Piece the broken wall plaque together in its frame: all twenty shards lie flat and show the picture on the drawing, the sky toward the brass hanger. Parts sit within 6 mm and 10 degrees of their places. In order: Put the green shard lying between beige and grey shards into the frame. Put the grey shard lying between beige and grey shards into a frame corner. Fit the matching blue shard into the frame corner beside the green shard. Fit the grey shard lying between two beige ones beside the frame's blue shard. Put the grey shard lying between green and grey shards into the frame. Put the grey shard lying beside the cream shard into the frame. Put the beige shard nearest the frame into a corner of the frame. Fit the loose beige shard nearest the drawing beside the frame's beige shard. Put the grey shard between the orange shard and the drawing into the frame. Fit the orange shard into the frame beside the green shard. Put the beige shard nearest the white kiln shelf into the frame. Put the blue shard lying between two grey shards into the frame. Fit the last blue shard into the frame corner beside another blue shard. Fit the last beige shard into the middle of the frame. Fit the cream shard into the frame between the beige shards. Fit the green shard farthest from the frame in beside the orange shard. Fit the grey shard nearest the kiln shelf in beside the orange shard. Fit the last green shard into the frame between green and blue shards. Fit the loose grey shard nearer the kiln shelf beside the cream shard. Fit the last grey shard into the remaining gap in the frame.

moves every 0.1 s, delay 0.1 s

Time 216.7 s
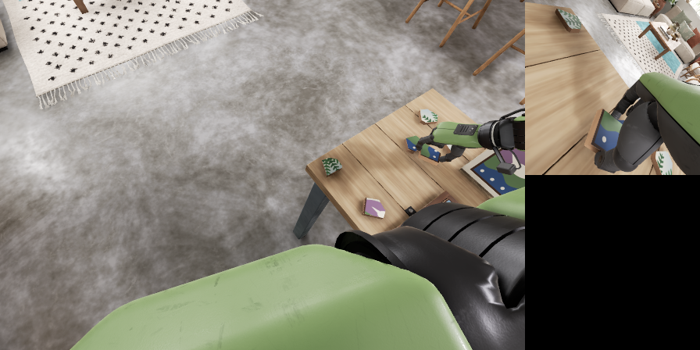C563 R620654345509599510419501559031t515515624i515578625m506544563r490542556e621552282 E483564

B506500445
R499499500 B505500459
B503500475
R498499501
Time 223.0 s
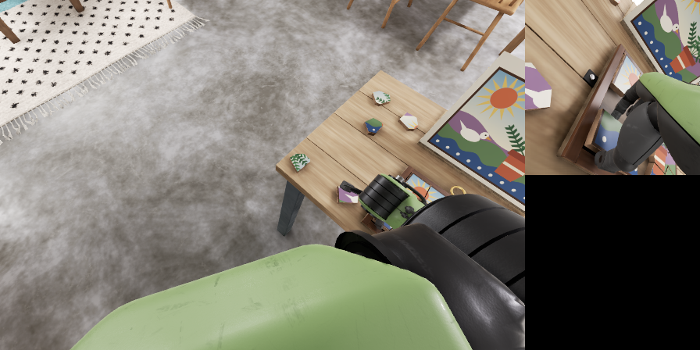C563 R582660300514594469576509564031t515515624i515578625m506544563r490542556e603602241 E483564

Rt500509499i501491499r500501500
R499500500t500503500i500497500r500501500
Rt500499500i500501500r500499500
R500500500t500498500i500502500r500499500
Rt500497500i500502500
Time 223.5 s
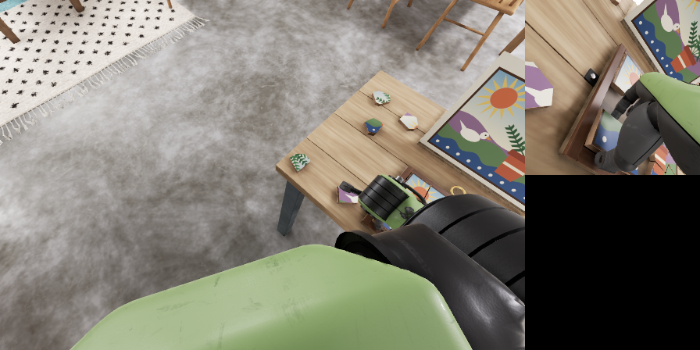C563 R582661300514594469576509564033t515514624i515579625m506544563r490543556e603602241 E483564

hold
Ri500501500
Ri500501500m500499505r500499504
Rm500500506r500498506
Rm500501507r500499507
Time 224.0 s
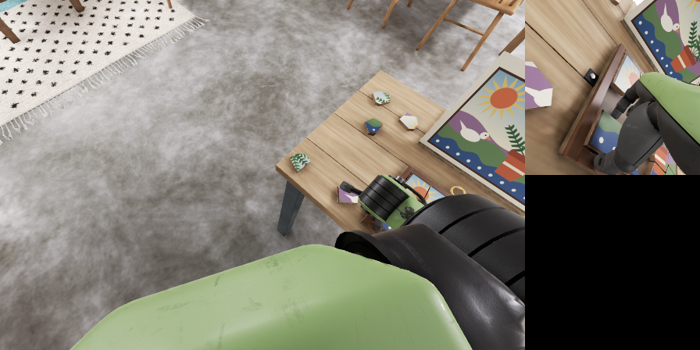C563 R582661300514594469576509564036t515511624i515581625m506544564r490542557e603602241 E483564

Rm500500506r500499506
Rm500499505
Rr500500502
R500499500
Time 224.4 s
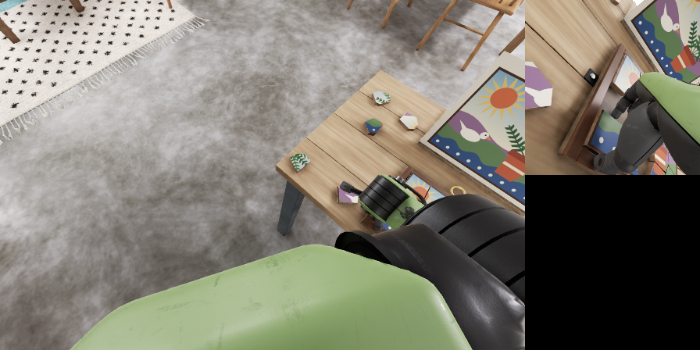C563 R582661300514594469576509564036t515511624i515582625m506544573r490540565e603602241 E483564

R500494500500500499500
R500489503501500498500
R504489514502499497500
R508492526502497496500t500496500i500504500
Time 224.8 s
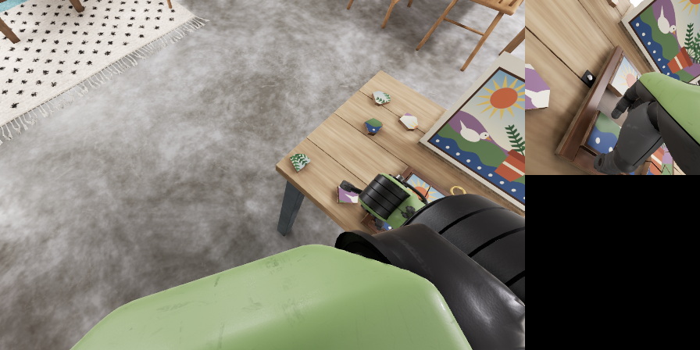C563 R582658301516594470576507564036t515511624i515582625m506543574r490540566e604602244 E483564

R513495540503497495500
R515497550503497496500
R517499558504497496500
R519500561504497497500i500501500
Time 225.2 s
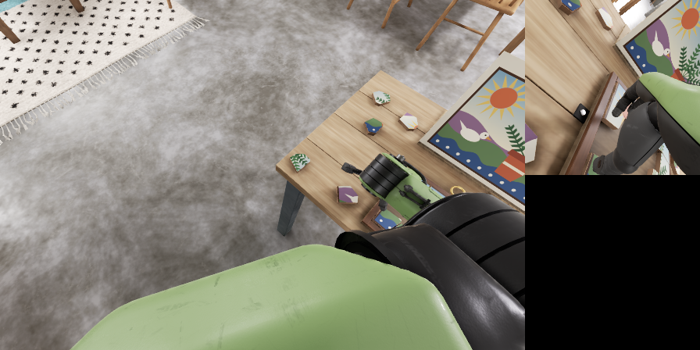C563 R587656316522594474574501567041t515508624i515585625m506543574r490540566e603604252 E483564

R520501563504498498500
R520502563503498500500
R520503563503498501500
R520504563503497502500
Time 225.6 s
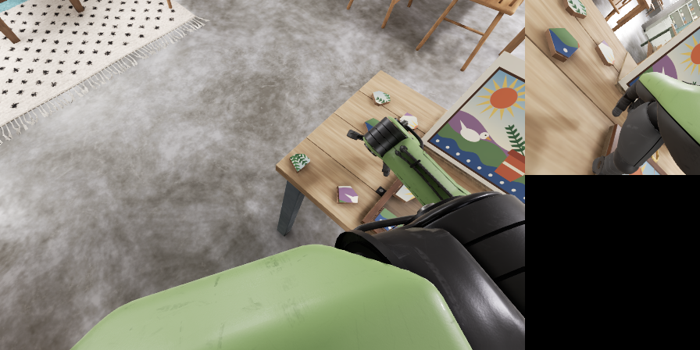C563 R595657342525594479572497569042t515507624i515586625m506543574r490540566e597608268 E483564

R519504563503496503500
R519503563503496503500
R518502562503495504500
R516502561504495504500
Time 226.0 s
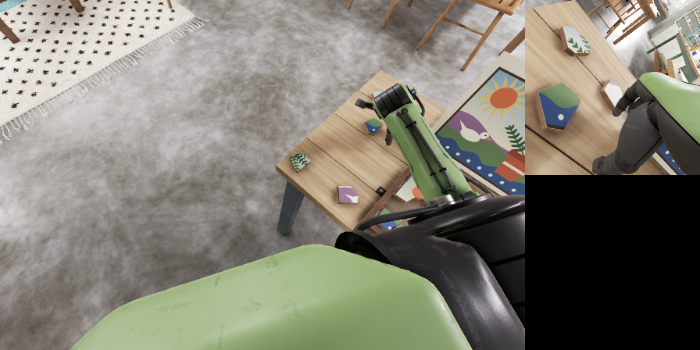C563 R603658368522596482569498572042t515507624i515586625m506543574r490540566e589609286 E483564

R514500556504494504500
R513497549504494504500
R512495538503495503500
R510494528503496502500
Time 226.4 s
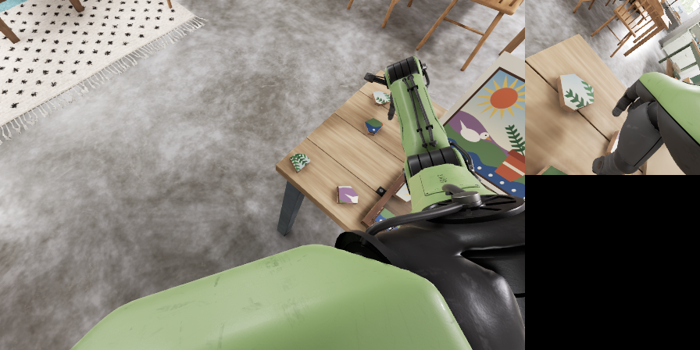C563 R609659392517598487564499577042t515507624i515586625m506543574r490540566e579602305 E483564

R508495518
R507496511502498500500
R504497505
hold
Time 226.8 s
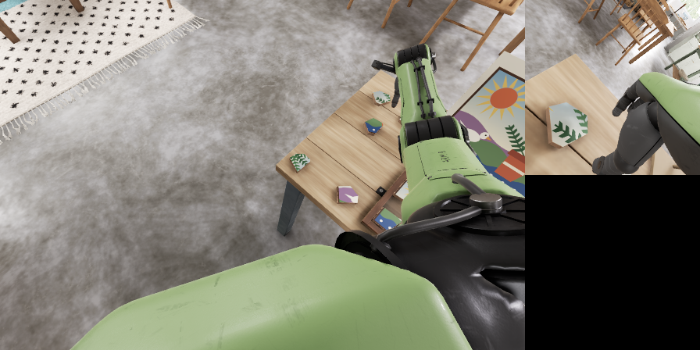C563 R613657401515598490561499580042t515507624i515586625m506543574r490540566e576595315 E483564

R500500500
hold
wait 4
R500500499
hold
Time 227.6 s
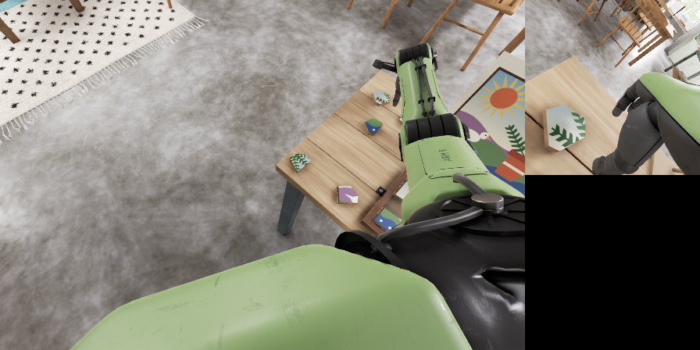C563 R613656402515598491560498580042t515507624i515586625m506543574r490540566e576595315 E483564

hold
hold
hold
B500500509
B500500521
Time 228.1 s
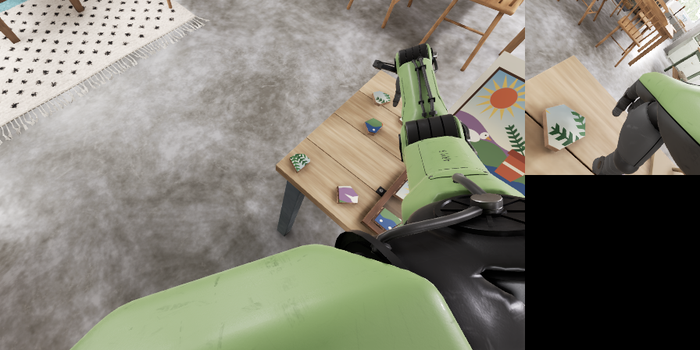C563 R613656401516598491560498580042t515507624i515586625m506543574r490540566e576595315 E483564

R498500501 B500500528
B500500520
R500500499
hold
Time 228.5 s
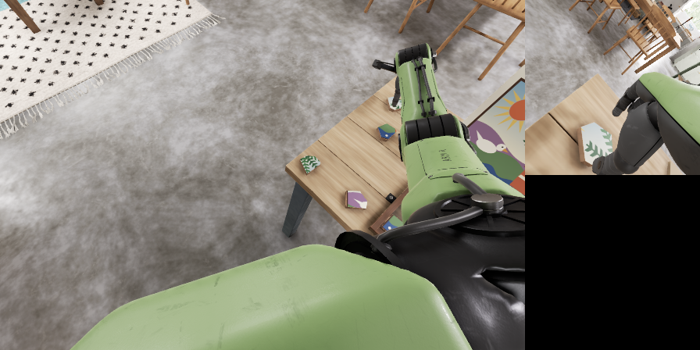C564 R613656401516598491560498580042t515507624i515586625m506543574r490540566e576595314 E483564

hold
hold
hold
hold
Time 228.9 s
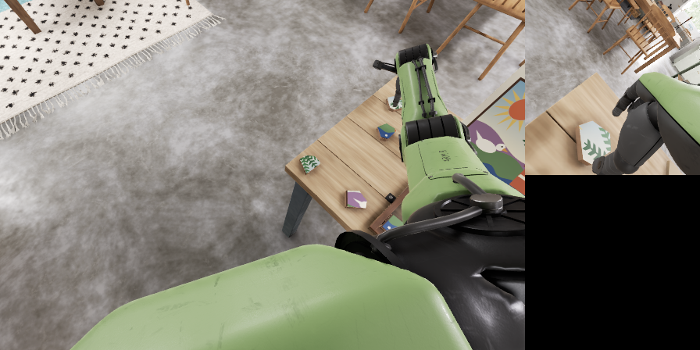C563 R613656401516598491560498580042t515507624i515586625m506543574r490540566e576595315 E483564

hold
R500501499
R499507498
R497513497500499501500
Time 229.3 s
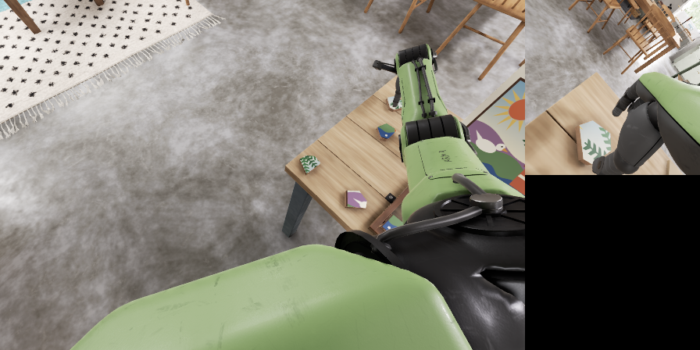C563 R613657401516598491560498580042t515507624i515586625m506543574r490540566e576595315 E483564

R497516496
R499514497t500505500i500496500
R500510498500500501500i500495500
R500506500t500505500
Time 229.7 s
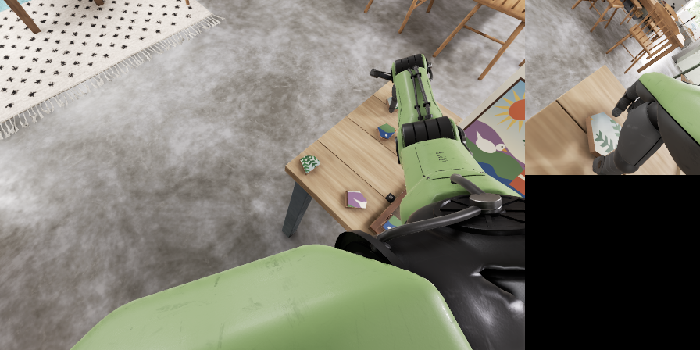C563 R612663400514599491560499580039t515509624i515584625m506543574r490540566e575596314 E483564

R500503501t500504500i500495500
Rt500504500i500495500
Ri500495500
R499501500i500497500
R499501500500500500500t501507499i501493499m500500498r500500498
Rt501511499i501489499m500500497r500500497
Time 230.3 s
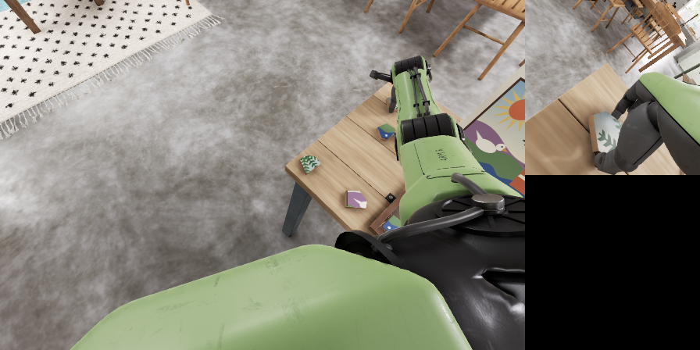C563 R612664400514599491560499580033t514513624i515580626m506543574r490540566e574595315 E483564

Rm500500497
R500500500t501512499i501487498m500500497r500500497
Rm500500497r500500497
R500496500500500499500m500500497
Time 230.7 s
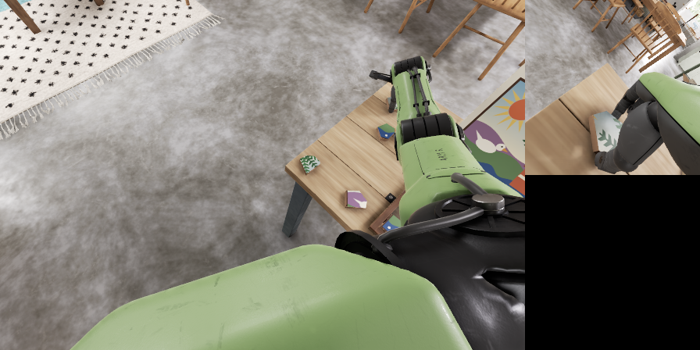C563 R612664400514599491560499580032t515514624i515579625m506543570r490540562e574595316 E483564

R500491499i501488499m500500497r500500497
R501489497500502499500
R502489493501504499500t501513499m500500497r500501497
R504491485501506498500
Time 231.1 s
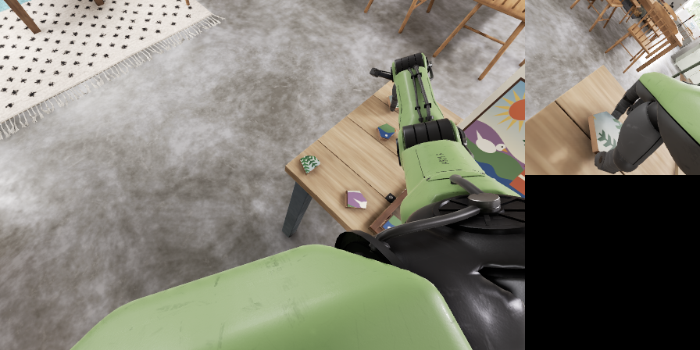C563 R612661399515598491561498579032t515514624i515578626m506543566r490540559e575597314 E483564

R504492476502509498500
R504491465503511497500m500501498r500501499
R503490456503513496500
R500491447503513495500
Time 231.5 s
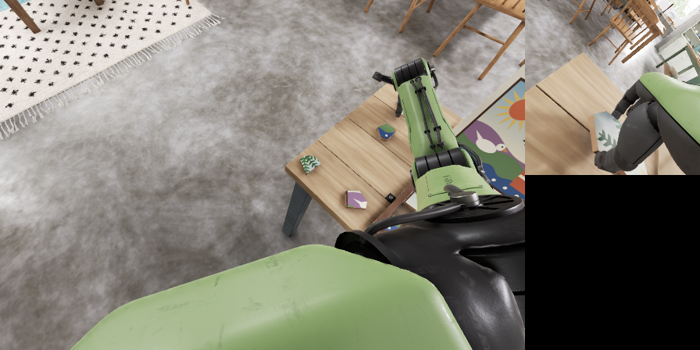C563 R614657387518598492571493570032t515514624i515579626m506544564r490542557e583603302 E483564

R497492441503513495500m500501499r500501499
R495493436503512495500
R492495435503511495500
R490497434502509495500
